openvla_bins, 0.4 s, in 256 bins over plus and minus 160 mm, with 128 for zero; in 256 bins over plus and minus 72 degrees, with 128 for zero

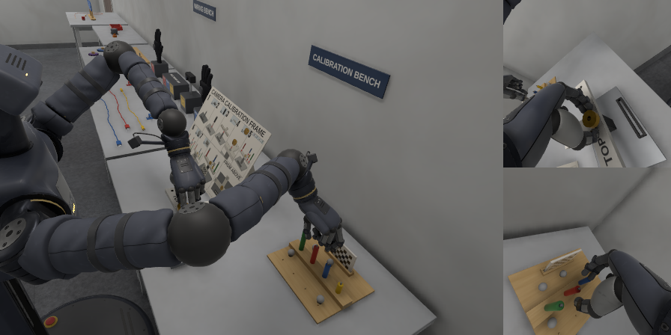R 170 184 789, -8 83 56, 86 34 -38, 40, tips 15 20 124, 24 75 126, 6 75 126, -10 40 66, -22 39 60. L -183 103 838, -8 82 56, -50 -52 70, 36, tips 14 -21 124, 24 -72 126, 7 -72 125, -10 -40 65, -21 -39 58. Base. Camera 683, 8 -83 -55

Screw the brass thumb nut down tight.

128 128 128 128 128 128 106 128 128 128 128 128 128 128 128 128 128 128 128 128 128 128 127 128 127 133 71 90 96 128 128 128 128 128 128 128 128 128 128 128 128 128 128 129 128 128 128
